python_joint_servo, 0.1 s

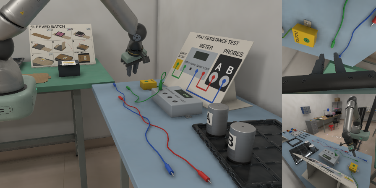R joints 13 39 20 102 27 41 49, 568 133 893, 2 50 -87, -92 -33 -21, 24. Torso joints 507. Camera 253 -1042 1192, 28 91 -32, 96 -29 0
arm.servo_j([0.227, 0.684, 0.355, 1.780, 0.468, 0.713, 0.861])
arm.gripper.move(0.024)
torso.move(0.507)

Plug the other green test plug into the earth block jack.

arm.servo_j([0.245, 0.730, 0.378, 1.768, 0.545, 0.743, 0.909])
